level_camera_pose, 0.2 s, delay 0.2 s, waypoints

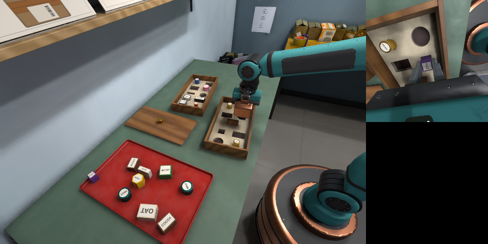R 236 536 639, 1 100 0, 93 -1 -37, 25. Base. Camera 584, -5 66 75, 100 7 0
R559634410501600500593499463025 B500500500

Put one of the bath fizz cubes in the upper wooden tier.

R559636410500600500593500463000
